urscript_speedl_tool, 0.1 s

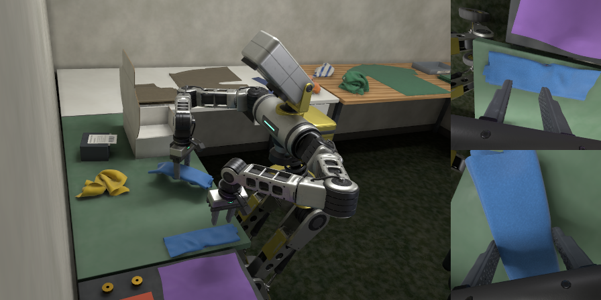R -74 811 1214, 5 100 -2, -36 0 -93, 72. L 77 781 916, -7 98 16, -93 0 -38, 39. Base. Camera 895, 6 50 86, 99 -11 0

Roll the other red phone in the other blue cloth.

speedl(in_tool([-0.048, -0.051, -0.001, 0.02, 0.01, -0.65]), a=5) # right
rq_move(102) # right
speedl(in_tool([0.000, 0.000, 0.000, 0.00, 0.00, 0.00]), a=5) # left
rq_move(166) # left
set_base([0.000, 0.000, 0.00])
